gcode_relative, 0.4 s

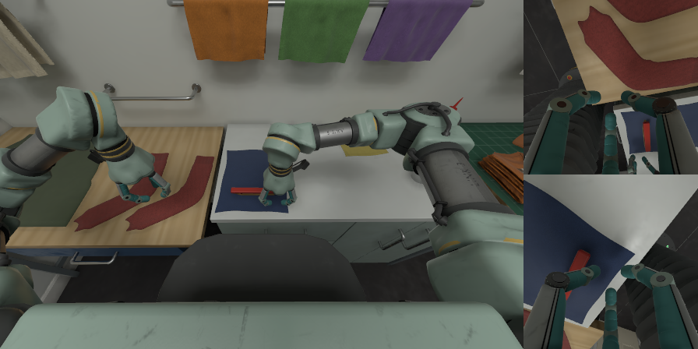R 391 -48 474, 0 0 -100, -100 -1 0, 36, tips 0 -26 147, 22 13 146, -22 13 146. L 362 296 561, -1 0 -100, 95 30 -1, 35, tips 0 26 147, 22 -13 147, -22 -13 147. Base. Head 0 52. Camera 101 1 969, 62 0 -79, 0 -100 0

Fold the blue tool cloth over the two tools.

T1 G91 G1 X-2.2 Y-2.4 Z-4.0 A0.0 B0.0 C0.0 S36.0
T2 G91 G1 X7.6 Y-46.9 Z-17.1 A-0.3 B-0.4 C-4.7 S35.3
